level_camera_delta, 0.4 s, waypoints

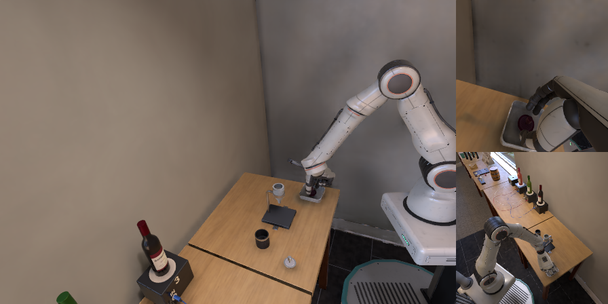R 305 830 1005, -15 98 15, 69 0 73, 47, tips 21 32 177, 34 100 179, 9 101 178, -14 57 93, -30 55 84. Base. Camera 880, -8 48 87, 99 16 0

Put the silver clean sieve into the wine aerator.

R500488500500499501501t500500500i500500500m500500500r500500501l500500501 B500500500
